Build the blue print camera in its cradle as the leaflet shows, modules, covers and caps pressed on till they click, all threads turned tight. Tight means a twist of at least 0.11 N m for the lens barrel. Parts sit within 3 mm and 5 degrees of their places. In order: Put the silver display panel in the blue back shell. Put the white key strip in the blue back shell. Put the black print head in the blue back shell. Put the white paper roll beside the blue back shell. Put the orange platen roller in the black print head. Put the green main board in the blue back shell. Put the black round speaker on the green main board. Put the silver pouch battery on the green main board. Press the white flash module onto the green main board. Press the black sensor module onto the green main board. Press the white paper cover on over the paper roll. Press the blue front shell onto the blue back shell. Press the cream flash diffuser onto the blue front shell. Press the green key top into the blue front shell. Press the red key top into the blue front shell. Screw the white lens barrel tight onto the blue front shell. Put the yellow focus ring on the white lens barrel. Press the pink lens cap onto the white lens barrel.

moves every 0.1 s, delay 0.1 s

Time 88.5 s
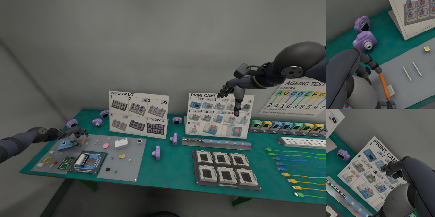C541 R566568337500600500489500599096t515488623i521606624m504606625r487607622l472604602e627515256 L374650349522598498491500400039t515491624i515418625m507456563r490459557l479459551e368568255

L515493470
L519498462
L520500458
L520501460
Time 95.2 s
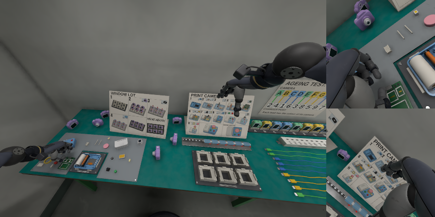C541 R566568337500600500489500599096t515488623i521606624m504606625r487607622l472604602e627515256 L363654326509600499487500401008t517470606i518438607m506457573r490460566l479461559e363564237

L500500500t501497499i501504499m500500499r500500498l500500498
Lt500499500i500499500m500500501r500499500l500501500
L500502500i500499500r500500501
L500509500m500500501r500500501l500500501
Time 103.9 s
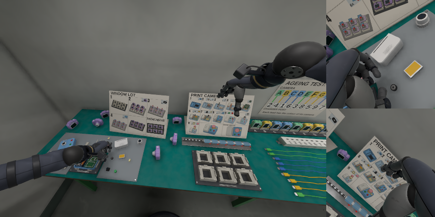C541 R566568337500600500489500599096t515488623i521606624m504606625r487607622l472604602e627514256 L423654326510599499492499400010t517471607i518435608m506457574r490459566l479460559e367569250

L501506499
L501502500
hold
hold
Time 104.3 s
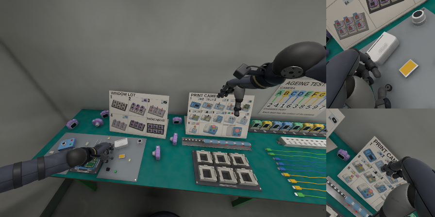C541 R566568337500600500489500599096t515488623i521606624m504606625r487607622l472604602e627514256 L424657326510599499492500400010t517471607i518435608m506457574r490459566l479460559e367571251

L499508500501500500500
L499516499
L499516499
L500512500
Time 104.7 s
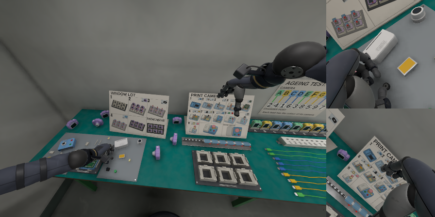C541 R566568337500600500489500599096t515488623i521606624m504606625r487607622l472604602e627515256 L424661326510599499492500400010t517471607i518435608m506457574r490459566l479460559e368573252

L500507501
L500504500
hold
hold
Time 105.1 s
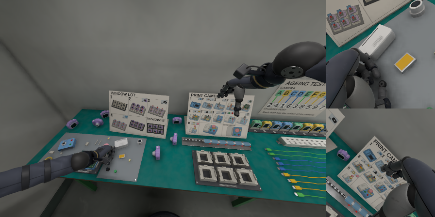C541 R566568337500600500489500599096t515488623i521606624m504606625r487607622l472604602e627515256 L424664326510599500492500400010t517471607i518435608m506457574r490459566l479460559e368575252

hold
Lt500495500i500505500
hold
Li501505500
Li501506500
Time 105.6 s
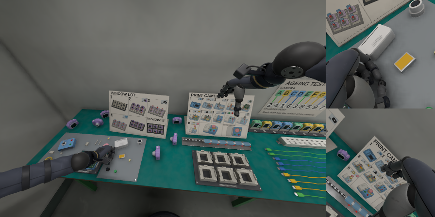C541 R566568337500600500489500599096t515488623i521606624m504606625r487607622l472604602e627515256 L424664326510599500492500400004t517466607i518439608m506457574r490459566l479460559e368575252

Lt500499500i501505500
Li500503500
Lt500500498i500502498m500500499
Lt501497497i501503497m500500497r500500497l500500498
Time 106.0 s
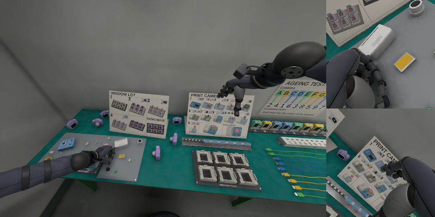C541 R566568337500600500489500599096t515488623i521606624m504606625r487607622l472604602e627515256 L424664326510599500492501400002t517467607i518443609m506457574r490459566l479460559e368575253

Lt501495496i501505496
Lm500500497r500500497l501500497
L500499500t500494497i501507497m500500497r500500497
L500498500m500500497r500500497l501499498
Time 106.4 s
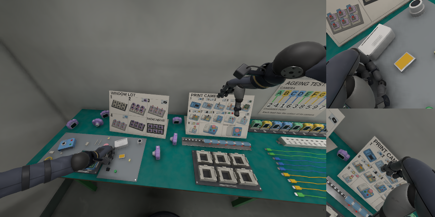C541 R566568337500600500489500599096t515488623i521606624m504606625r487607622l472604602e627515256 L424664326510599500492500400002t518466606i518442608m507457571r490460563l479460557e368575252

L500494500m500500497l500500498
L500490500m500500497r500500497l500500498
L500486500
L500484500m500500497r500499497l500499498e498490499
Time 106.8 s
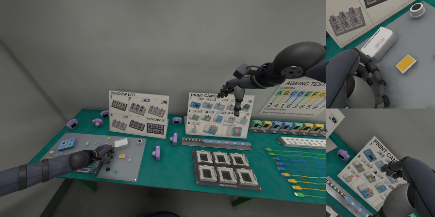C541 R566568337500600500489500599096t515488623i521606624m504606625r487607622l472604602e627514256 L424661326510599500492501400002t517466606i519443608m507457567r490460560l479460554e368573252

L501487500
hold
Lm500499498r500499498l500499498
hold
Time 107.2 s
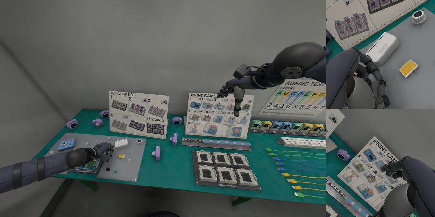C541 R566568337500600500489500599096t515488623i521606624m504606625r487607622l472604602e627515256 L424657326510599500492501400002t517466606i519443608m507456564r490458557l478459552e367571251

hold
L500493500m500499499r499498499
L499486500
L495484500
L489486499
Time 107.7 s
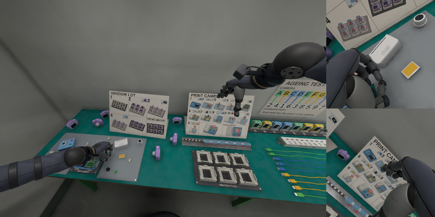C541 R566568337500600500489500599096t515488623i521606624m504606625r487607622l472604602e627515256 L424653326510599500492501400003t517466606i519443608m507455563r490457556l478458551e367569250

L479492498
L469497497
L459500496
L454500496
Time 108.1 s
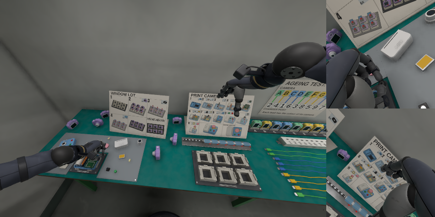C541 R566568337500600500489500599096t515488623i521606624m504606625r487607622l472604602e627515256 L413650325510599500492500400003t517466606i519443608m507455563r490457556l478458551e364565244

L458500496
L466501498
L477507499
L487512499
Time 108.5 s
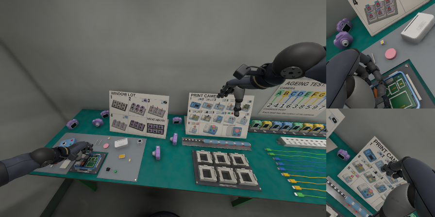C541 R566568337500600500489500599096t515488623i521606624m504606625r487607622l472604602e627515256 L396651324510599500492501400003t517466606i519443608m507455563r490457556l478458551e363562236

L495514499
L499513499
L500508500
hold
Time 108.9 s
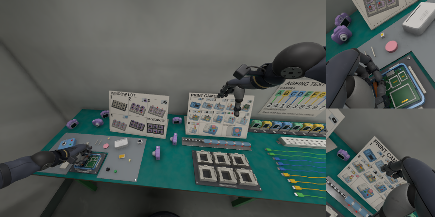C541 R566568337500600500489500599096t515488623i521606624m504606625r487607622l472604602e627515256 L393657323510599500492500400003t517466606i519443608m507455563r490457556l478458551e363563237

hold
hold
L500503500
L500506500
L500506500
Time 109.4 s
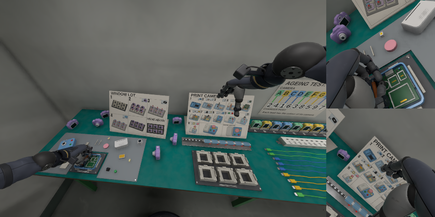C541 R566568337500600500489500599096t515488623i521606624m504606625r487607622l472604602e627515256 L393658323510599500492500400003t517466606i519443608m507455563r490457556l478458551e363564238

L500505500e501500506
L500504500
L500503500
hold
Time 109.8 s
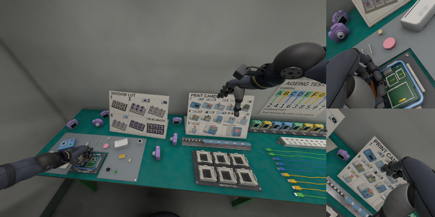C541 R566568337500600500489500599096t515488623i521606624m504606625r487607622l472604602e627515256 L393660323510599500492500400003t517466606i519443608m507455563r490457556l478458551e364564240

hold
hold
L500500500t500497499i500504498
L500499500t500500499i500501500
Lt500502500i500498500
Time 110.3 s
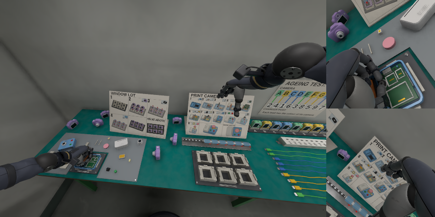C541 R566568337500600500489500599096t515488623i521606624m504606625r487607622l472604602e627515256 L393661323510599500492501400003t517466606i518443608m507455563r490457556l478458551e364564240

Lt500503501i500497500
Lt500503500i500496500m500500501
L500499500t501500500m500501505r500501502l500501501
L501495500t500499500m500502507r500502506l501502505
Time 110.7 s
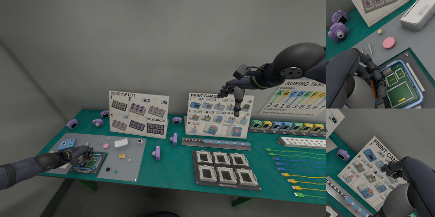C541 R566568337500600500489500599096t515488623i521606624m504606625r487607622l472604602e627515256 L393660323510599500492500400007t517469607i518440608m507455563r490457556l478458551e364564240

L501492500i500499499m500502508r500502504l500502504
L500489500t500499500m500500506r500502506l501501506
L500488500t500503500i499496500m500500504r500501505
L501489500t500508500i499492500r500501505l501500504
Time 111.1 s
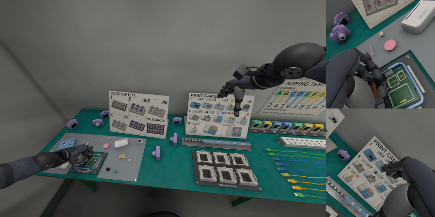C541 R566568337500600500489500599096t515488623i521606624m504606625r487607622l472604602e627515256 L394657323510599500492501400006t517468607i518438608m507457571r490459561l478460555e363563238

L504490501i499493500m500500502r500500502
L513493502500498500500r500500501
L523496502499496500500r500500501
L535498504499494500500
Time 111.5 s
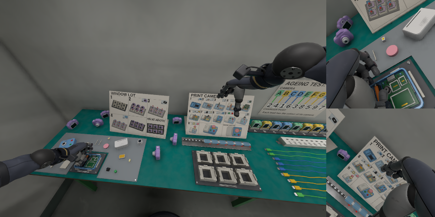C541 R566568337500600500489500599096t515488623i521606624m504606625r487607622l472604602e627515256 L396653324510599500493501400017t517475607i517431608m507457574r490460565l479461559e363562237

L544499505500492500500
L551500506501491500500
L554500506500491500500e511516535
L551500506500491500500e514516538
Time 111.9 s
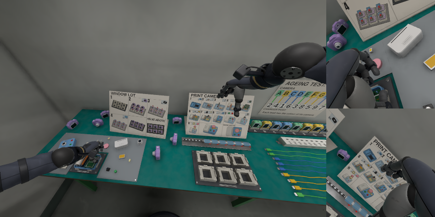C541 R566568337500600500489500599096t515488623i521606624m504606625r487607622l472604602e627515256 L415652326510599501505500400018t518476607i517430608m507457574r490460566l479461559e365568245

L545500506500491500500
L536504504500493499500
L526508502500496500500
L514510501500498500500
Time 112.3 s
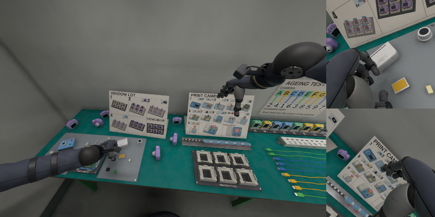C541 R566568337500600500489500599096t515488623i521606624m504606625r487607622l472604602e627514256 L434653328510599502517500401018t518476607i517430608m507457574r490460566l479461559e371575260

L505510500
L501506500
hold
L500501500
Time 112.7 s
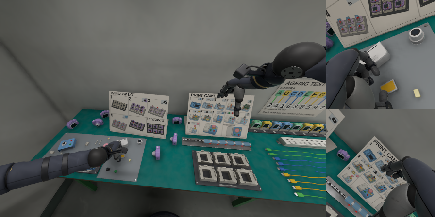C541 R566568337500600500489500599096t515488623i521606624m504606625r487607622l472604602e627515256 L439657329510599502519500402018t518476607i517430608m507457574r490460566l479461559e374578263

hold
L500501500
L500508499
L500516499
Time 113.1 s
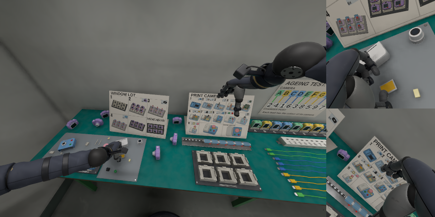C541 R566568337500600500489500599096t515488623i521606624m504606625r487607622l472604602e627515256 L438657329510599502519500402018t518476607i517430608m507457574r490460566l479461559e374579263

L499516500
L499512500
L500507500
L501504500e501499503
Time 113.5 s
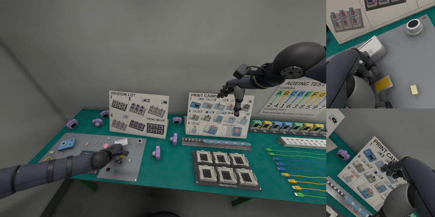C541 R566568337500600500489500599096t515488623i521606624m504606625r487607622l472604602e627515256 L438663329510599502519500402018t518476607i517430608m507457574r490460566l479461559e375582263

L500502500
hold
hold
Lt500495500i500505500
hold
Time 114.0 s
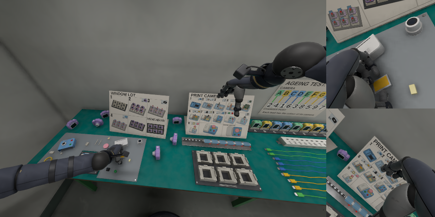C541 R566568337500600500489500599096t515488623i521606624m504606625r487607622l472604602e627515256 L438664329510599502519500402018t518476607i517430608m507457574r490460566l479461559e376582264

Li500505500
Li501505500
Lt500499500i501505500
Lt499503499i500501499
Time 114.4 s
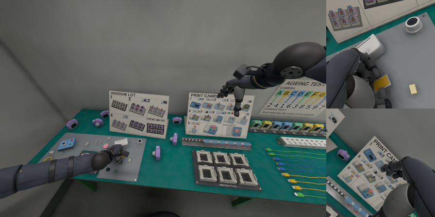C541 R566568337500600500489500599096t515488623i521606624m504606625r487607622l472604602e627515256 L438664329510599502519500402010t518471607i518436608m507457574r490460566l479461559e376582264

Lt500499498i500502498m500500499r500500499
Lt500496498i500503498m500500497r500500497l500500497
Lt501493498i501506498
Li501507498m500500497r500500497l501500497
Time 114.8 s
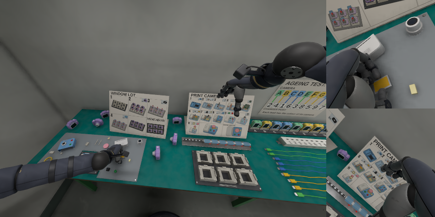C541 R566568337500600500489500599096t515488623i521606624m504606625r487607622l472604602e627515256 L438664329510599502519500402011t517472606i518437607m507457573r490460565l479460559e376582264

L500500500i501508497m500500497r500500497l501499498
L500498500m500500497l501499498
L500495500m500500497r500500497l500500498
L500490500m500500497l500500498
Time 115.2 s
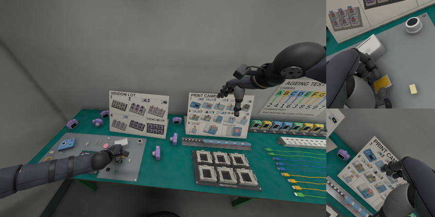C541 R566568337500600500489500599096t515488623i521606624m504606625r487607622l472604602e627515256 L438664329510599502519500402010t518472607i518437608m507456569r490460561l479460555e375581264

L500486499t499495497m500500497r500499497l500500498
L500484500
L501487500m500500497r500499498l500499498
L500494500
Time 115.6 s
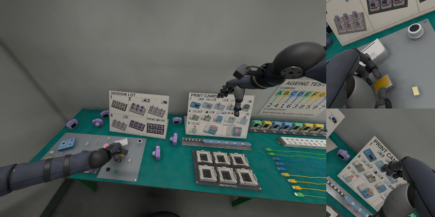C541 R566568337500600500489500599096t515488623i521606624m504606625r487607622l472604602e627515256 L438658329510599502519500402010t518471607i518437608m507456566r490459558l479460553e374579263

Lm500499498r500499498
hold
hold
L500493500m500499499r500498499l500499499
L500486500500501500500
